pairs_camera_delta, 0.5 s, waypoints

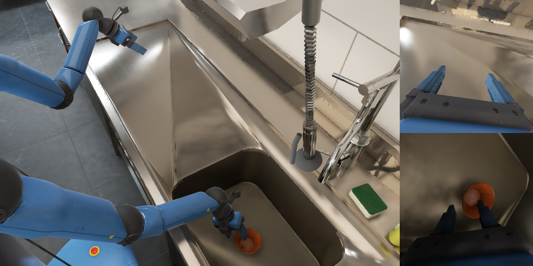R 132 366 1132, 37 70 61, 86 -1 -51, 51. L -261 -374 1324, 59 23 78, 48 67 -56, 94. Camera 1155, 0 -65 -76

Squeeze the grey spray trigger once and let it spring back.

R: position x=-5 y=-77 z=-78 rotation rx=-0.1 ry=+0.0 rz=+0.0 | L: position x=-1 y=+0 z=+0 rotation rx=+0.0 ry=+0.0 rz=+0.0
